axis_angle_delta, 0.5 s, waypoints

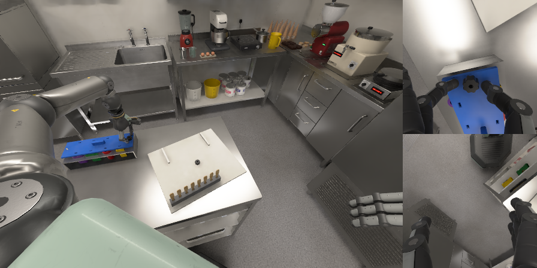R 378 -304 367, 0 0 -100, 0 100 0, 126, tips 0 -75 145, 23 74 147, 0 74 147, -23 74 147. L 476 632 109, -1 0 -100, -94 -35 1, 36, tips 0 28 145, 23 -99 132, 0 -26 146, -23 -102 129. Base. Head 25 47. Camera 126 36 752, 61 29 -74, 43 -90 0

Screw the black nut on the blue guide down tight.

right position: 0.0 0.0 0.0; rotation: 0.71 -0.70 0.03 0.1
left position: -0.1 0.1 0.0; rotation: 0.00 0.00 1.00 52.1; gripper: 2.6; thumb: 0.0 -0.2 0.0; index: 0.0 -0.4 -0.3; middle: 0.0 0.7 0.0; ring: 0.0 -0.1 0.0
base: 0.0 0.0 0.0
head: -0.1 0.0
